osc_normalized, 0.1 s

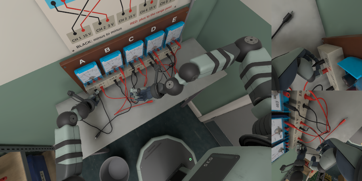R 480 -36 176, 64 77 -4, 1 -7 -100, 11, tips 14 23 91, 14 56 91, 5 36 62, -8 34 55. L 634 62 58, 41 -86 -31, -7 -37 93, 1, tips 12 -28 89, 15 -47 92, 6 -38 53, -8 -36 46. Base. Camera 290 88 762, 29 -24 -93, -66 -75 -1

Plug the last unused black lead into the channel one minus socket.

[0.000, 0.000, 0.000, 0.000, 0.000, 0.000, 0.72, 0.000, 0.000, 0.000, 0.000, 0.000, 0.000, 0.000, 0.000, 0.000, 0.000, 0.000, 0.000, 0.002, 0.000, -0.002, 0.000, 0.000, 0.000, 1.00, 0.000, 0.000, 0.000, 0.000, 0.000, 0.000, 0.000, 0.000, 0.000, 0.000, 0.000, 0.000, 0.000, 0.000, 0.000]
